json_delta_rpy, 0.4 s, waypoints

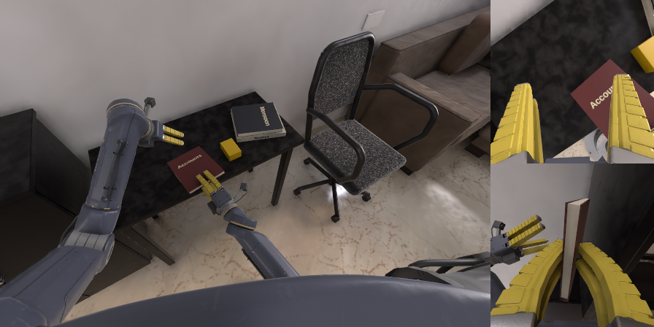R 532 89 85, 86 50 -1, -1 -1 -100, 13. L 662 223 169, 50 -6 -86, -11 -99 0, 110. Camera 93 -10 736, 59 -8 -80, -14 -99 0

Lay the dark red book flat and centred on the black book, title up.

{"right": {"position": {"x": 15.4, "y": 10.2, "z": 37.3}, "rotation": {"roll": 0.5, "pitch": -0.6, "yaw": 0.1}, "grip": 0.02}, "left": {"position": {"x": -0.1, "y": -0.1, "z": 0.0}}}
